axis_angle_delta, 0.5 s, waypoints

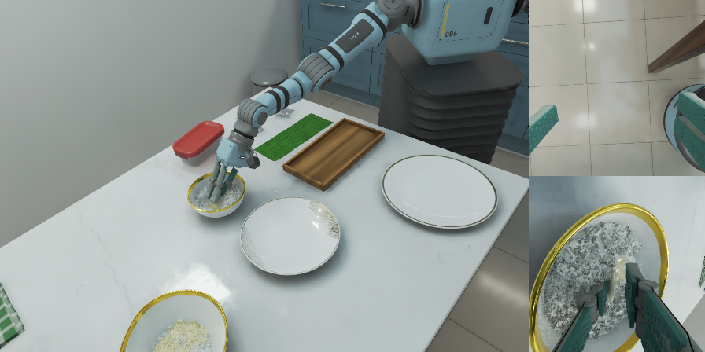R 461 -737 800, 44 -51 -74, 49 -56 67, 19. L 543 220 794, 22 -21 -95, -74 -67 -2, 120. Camera 1148 -535 1445, -75 -8 -65, 0 99 -12

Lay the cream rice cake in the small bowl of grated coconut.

right position: -0.3 0.4 0.5; rotation: 0.70 0.72 0.00 1.5; gripper: 3.2
left position: 0.0 0.0 0.0
